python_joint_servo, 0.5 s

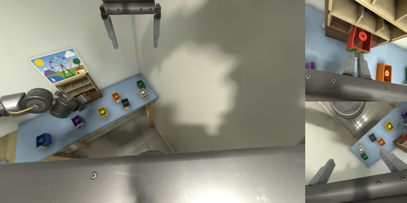R joints 157 -9 -131 89 -29 66 -158, 440 30 480, 0 0 -100, 0 100 0, 110. L joints 74 68 -100 126 -44 -55 -18, 504 397 98, 67 11 -74, 46 -83 30, 8. Torso joints 703. Base. Camera 120 -4 638, 55 -3 -84, -6 -100 0
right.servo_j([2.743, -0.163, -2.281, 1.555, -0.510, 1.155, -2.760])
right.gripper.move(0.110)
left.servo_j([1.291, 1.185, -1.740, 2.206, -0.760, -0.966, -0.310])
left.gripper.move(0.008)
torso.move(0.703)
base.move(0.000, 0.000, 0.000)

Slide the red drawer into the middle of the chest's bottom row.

left.servo_j([1.285, 1.190, -1.706, 2.081, -0.670, -0.858, -0.441])
left.gripper.move(0.006)
